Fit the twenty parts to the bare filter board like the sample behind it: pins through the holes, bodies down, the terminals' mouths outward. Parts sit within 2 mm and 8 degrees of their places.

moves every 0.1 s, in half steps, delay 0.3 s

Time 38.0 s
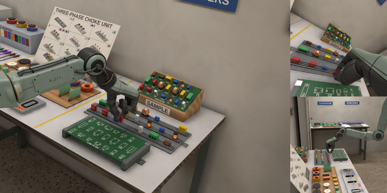C526 R494639489504600503587495549000t520545648i523568650m508552578r487550569e399591414

R443492473499558501500m500501499r500501499
R442494475499560501500
R436498472499564501500
R431500469499570501500
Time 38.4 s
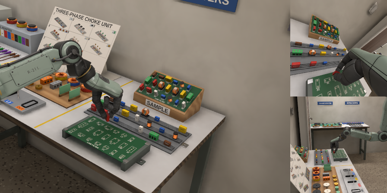C526 R482636483506600501599494510000t520545648i523568650m508553576r487551568e393592410

R435502470497566503500
R442506475497558503500
R454514480497546503500
R468518486498532504500
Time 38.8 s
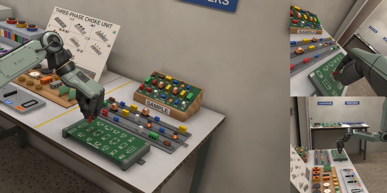C526 R467635476506600499589494456000t520545648i523568650m508554575r487551567e393592412

R483518494498518504500
R493516498
hold
R500504500
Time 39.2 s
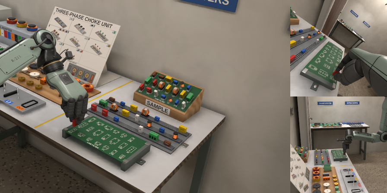C526 R459638472505600497575494435000t520545648i523568650m508554575r487551567e393592414

hold
hold
Rt503516494
hold
